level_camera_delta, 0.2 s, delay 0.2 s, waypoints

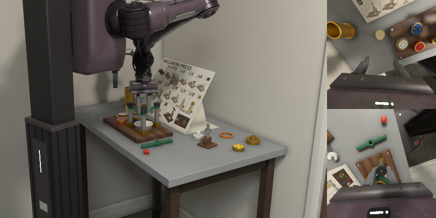R -74 498 1644, 0 100 0, -97 0 -26, 29. L -226 468 1975, 0 100 0, 9 0 -100, 70. Base. Camera 630, 0 29 96, 100 -2 0

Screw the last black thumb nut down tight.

R500500500501552500471 L500500500501500500500 B500500500
